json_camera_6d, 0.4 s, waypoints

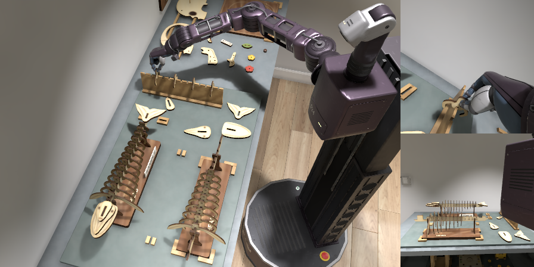R -177 -260 1578, -14 68 72, -95 -30 10, 0, tips 13 33 104, 14 45 105, 6 36 61, -9 34 54, -18 33 49. Base. Camera 1289, 0 -58 -81
{"arm": {"position": [-0.177, -0.260, 1.578], "rotation": [-0.284, 0.667, -0.689, -0.948, -0.302, 0.099], "gripper": 0.000, "thumb": [0.013, 0.033, 0.104], "index": [0.014, 0.045, 0.105], "middle": [0.006, 0.036, 0.061], "ring": [-0.009, 0.034, 0.054], "little": [-0.018, 0.033, 0.049]}, "base": [0.000, 0.000, 0.000]}

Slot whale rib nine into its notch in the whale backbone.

{"arm": {"position": [-0.171, -0.292, 1.518], "rotation": [-0.261, 0.671, -0.694, -0.955, -0.282, 0.086], "gripper": 0.000, "thumb": [0.014, 0.044, 0.100], "index": [0.016, 0.034, 0.101], "middle": [0.006, 0.036, 0.057], "ring": [-0.008, 0.034, 0.051], "little": [-0.017, 0.033, 0.047]}, "base": [0.000, 0.000, 0.000]}
